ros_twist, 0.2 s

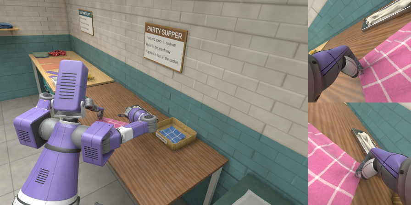R 646 -137 20, 5 0 -100, 100 8 5, 0, tips 13 37 125, 18 48 125, 4 48 125, -13 47 122. L 654 153 21, 4 0 -100, -99 13 -4, 0, tips 14 -37 124, 17 -50 125, 5 -47 124, -12 -47 122. Base. Camera -584 -596 937, 86 20 -46, 26 -96 7

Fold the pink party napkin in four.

right_twist: {linear: {x: 0.005, y: -0.003, z: 0.000}, angular: {x: 0.00, y: 0.00, z: 0.00}}
right_gripper: {position: 0.000}
right_thumb: {thumb_x: -0.005, thumb_y: -0.001, thumb_z: -0.002}
right_index: {index_x: 0.000, index_y: 0.000, index_z: 0.000}
right_middle: {middle_x: 0.000, middle_y: 0.000, middle_z: 0.000}
right_ring: {ring_x: 0.000, ring_y: 0.000, ring_z: 0.000}
left_twist: {linear: {x: 0.008, y: 0.001, z: 0.001}, angular: {x: 0.00, y: 0.00, z: 0.00}}
left_gripper: {position: 0.000}
left_thumb: {thumb_x: 0.000, thumb_y: 0.000, thumb_z: 0.000}
left_index: {index_x: 0.000, index_y: 0.000, index_z: 0.000}
left_middle: {middle_x: 0.000, middle_y: 0.000, middle_z: 0.000}
left_ring: {ring_x: 0.000, ring_y: 0.000, ring_z: 0.000}
cmd_vel: {linear: {x: 0.000, y: 0.000}, angular: {z: 0.00}}
